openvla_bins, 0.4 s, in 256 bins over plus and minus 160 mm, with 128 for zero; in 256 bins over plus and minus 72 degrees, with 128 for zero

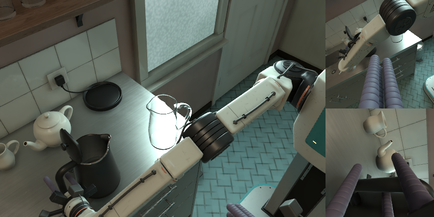R -344 242 937, -67 -35 66, -48 -47 -74, 65. L 149 214 605, -48 -31 82, 87 -26 42, 10. Camera 963, 0 -68 -73

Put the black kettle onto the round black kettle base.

127 127 129 128 128 128 55 128 128 128 128 128 128 22
